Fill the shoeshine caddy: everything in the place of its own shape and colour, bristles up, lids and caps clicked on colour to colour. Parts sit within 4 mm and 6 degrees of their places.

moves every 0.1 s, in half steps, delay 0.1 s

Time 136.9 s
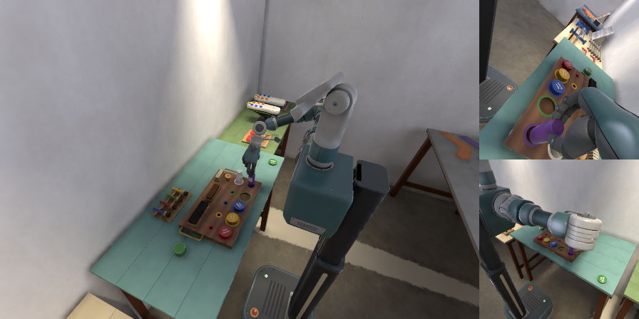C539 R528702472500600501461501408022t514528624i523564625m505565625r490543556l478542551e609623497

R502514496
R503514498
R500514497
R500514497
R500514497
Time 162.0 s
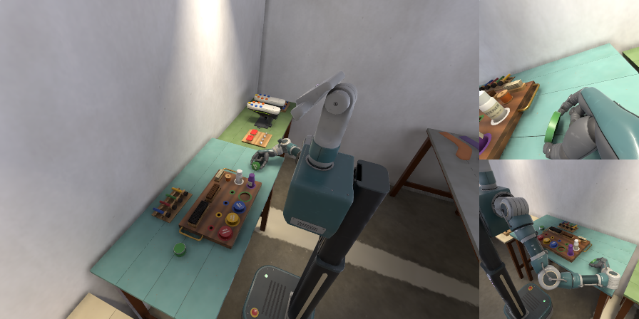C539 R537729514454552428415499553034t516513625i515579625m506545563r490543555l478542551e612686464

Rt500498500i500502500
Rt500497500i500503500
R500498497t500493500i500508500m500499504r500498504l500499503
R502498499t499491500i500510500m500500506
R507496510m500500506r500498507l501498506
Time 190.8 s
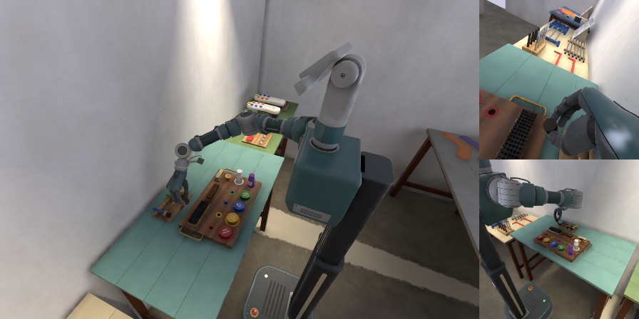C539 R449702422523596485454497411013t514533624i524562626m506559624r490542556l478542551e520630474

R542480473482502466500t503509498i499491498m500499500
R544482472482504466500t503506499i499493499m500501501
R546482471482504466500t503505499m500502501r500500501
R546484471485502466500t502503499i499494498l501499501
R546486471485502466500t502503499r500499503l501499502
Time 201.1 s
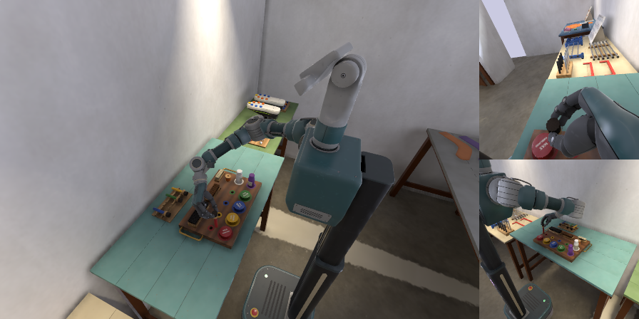C539 R481700403565565460448499414017t515530624i524563626m506562625r490541557l478541552e528641477

R482508503486504471500
R490508500491502482500
hold
R503500498500500500500
hold
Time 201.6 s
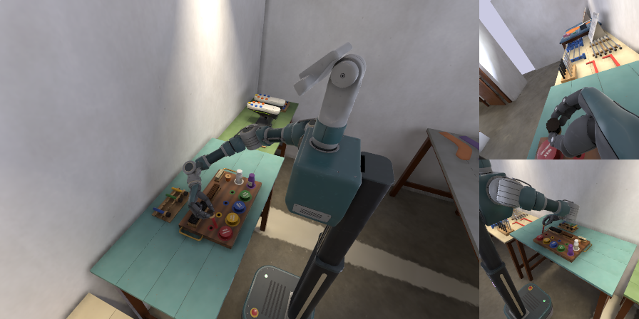C539 R478701404575546452446501416017t514530624i524563626m506562625r490542556l478542551e524646469

hold
R500498497
hold
R500498497
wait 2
R500500497508500511500
R500504497514500522500
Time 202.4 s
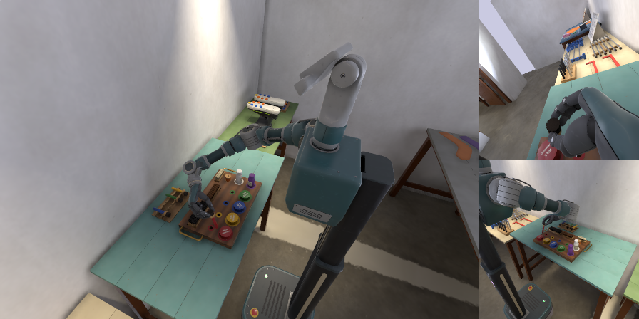C539 R478701404575546452446501416017t514530624i524563626m506562625r490542556l478542551e524646469

R500504497518500527500
R500506497518502527500
R498504497518502527500
R500506497518500524500
R500510497511500514500
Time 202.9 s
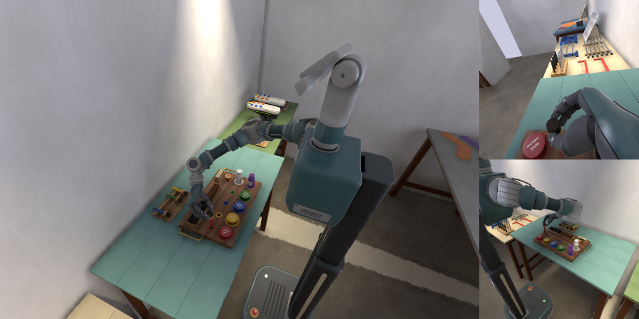C539 R477703404561569461445501416017t514530624i524563626m506562625r490542556l478542551e527641476

R500514497
R500516497
R500516497
R500516497
R503514498
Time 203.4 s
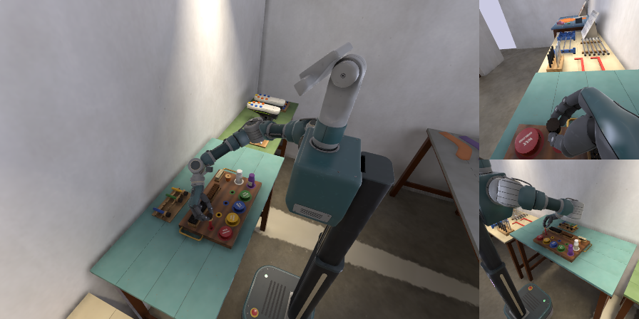C539 R476707404557574464445501416017t514530624i524563626m506562625r490542556l478542551e528642476

R503510498
hold
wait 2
Rt501508498i499494498m500498499
Rt499500500i500499500m500499500
R500498497t500499500i500501500m500501500
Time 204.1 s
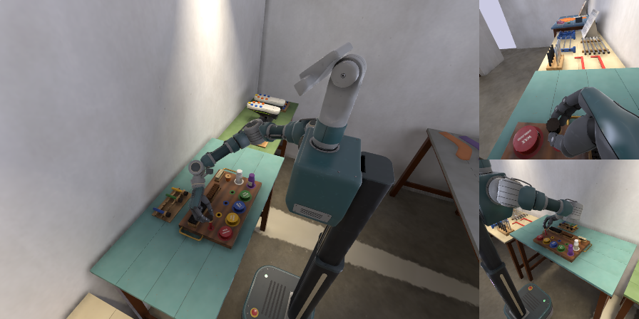C539 R477709404557574464446501416018t514530624i524563626m506562625r490542556l478542551e528643475

R500498497501498502500t500499500i500502500m500502500
Rt500499500i500503500m500503500
R500498497500500500500t500498500i500503500m500503500
Rt501492500i500508500m500508500r500499504l501498502
R502496499t501491500i500508500m500509500l500499503
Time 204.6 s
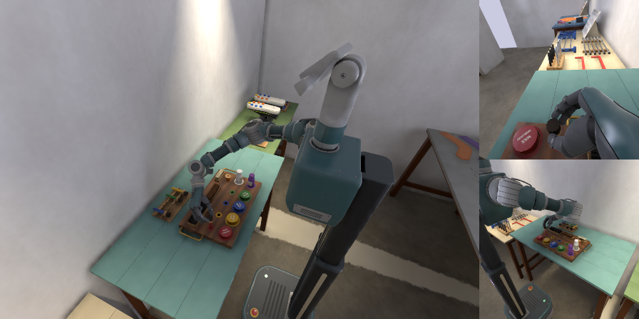C539 R476709404557574465446501416023t514528625i524567626m506565625r490542556l478542551e528643475

R503480498m500508500r500499507l501498506
R500464500501500502500r500499505l500500504
R488458514506498508500i499501499r500500504l500499502
R477464530509498516500r500500502l500500502
R466482545512496523500r500500502e501472514
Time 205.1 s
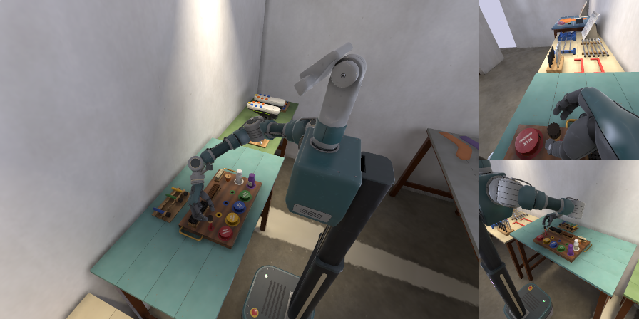C539 R475703406555576466446501416040t515519625i524574626m506574625r490540564l478540557e528640478

R461502554514496529500r500500502e500478510
R459510556516496531500l500500501
R460514557517496532500t500501500
R459516556517496532500
R459516556518496531500l501499501
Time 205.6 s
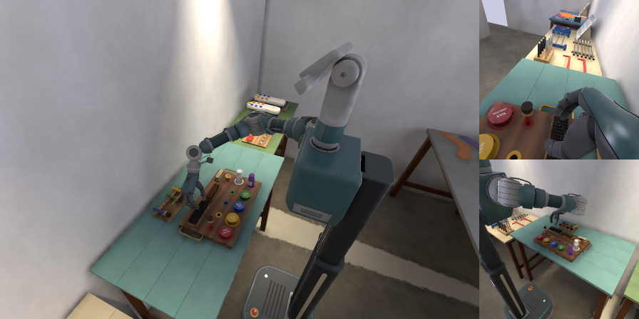C539 R464703421534592479449499414041t515519625i523575625m506574625r490540566l478540559e530634481

R461516554518496531500
R459518556517496532500e504498505
R462520556517496532500
R461518554517496532500
R461520554518496531500
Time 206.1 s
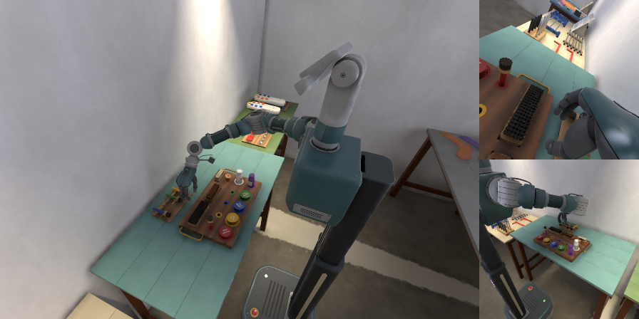C539 R452708437506600495453498412040t515519625i523575625m506574625r490540566l479539559e531634483

R461522554518496531500
R461524554517494532500
R462526553517496532500
R468528547517496530500
R473528538515496526500e503522490
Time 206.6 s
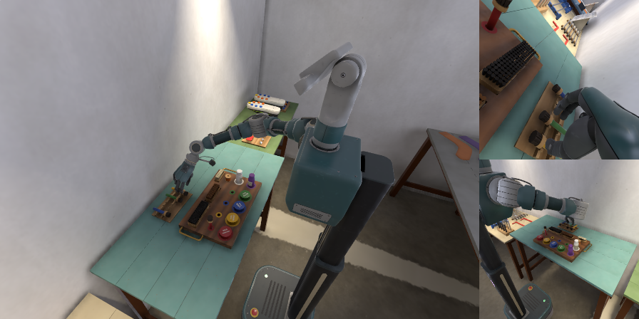C539 R439715454476597510458499409040t515519625i523575625m506574625r490540566l479539559e534639482

R486518521
R496506505504500505500
hold
hold
R522504486499500498500t500503500i500498500m500497500
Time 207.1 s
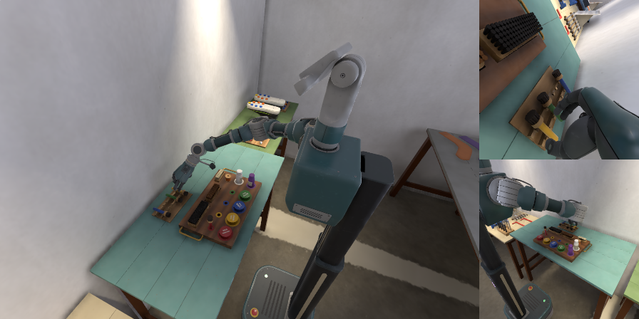C539 R435719459465592516460500408040t515519625i523575625m506574625r490540566l479539559e534642481

R538512477t500504500i500496500m500496500
R531520482
R512526493t500503499i500499500m500499500
R502534496t500508498i500498500m500497499r500500498l500500499
R499538496t499500500i500499500m501500500r499500500l500501500
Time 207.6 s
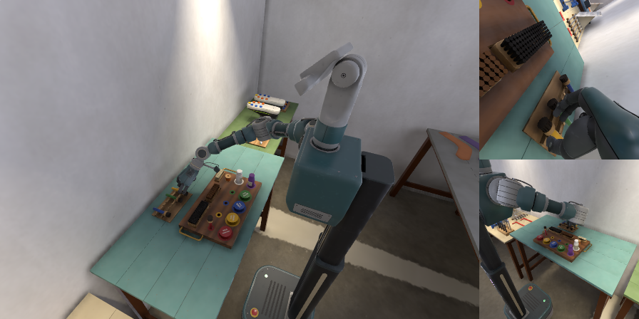C539 R440723457465592515460500408033t515523624i523571625m506571625r490540566l479539559e538644482

R500524497t500498500r500500501l500500501
Rt500496501m500501501r500500501l500500501
hold
hold
Rt500503500i500499500m500497500
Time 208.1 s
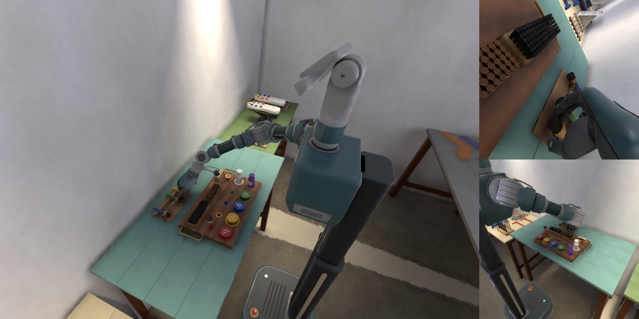C539 R440729456465593515460500408032t515523624i523570625m506571626r490540566l479539560e537647480

Rt500505500i500493500m500494500
Rt500505500i500491501
Rt500505500i500496500m500494500
Rt500504500i500496500m500499500
Rt500502499m500498499
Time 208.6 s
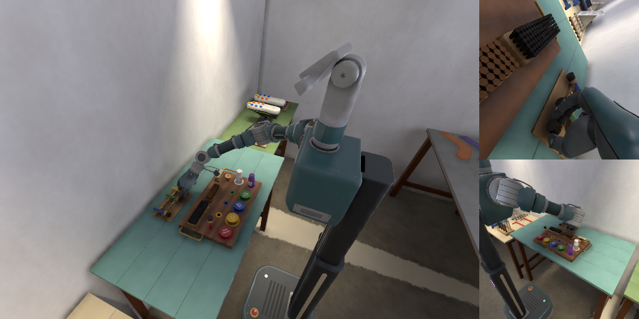C539 R440729456465593515460500408021t515528625i523564626m506565626r490540566l479539560e537647480

Rt501507498i500494499m500496498r500500498l500500498
Rt501512496i499492498m500493497r500500497l501500497
Rt501514496i499492497
Rt501514496i499492497m499493497r500500497l501501497
Rm499493498r500500497
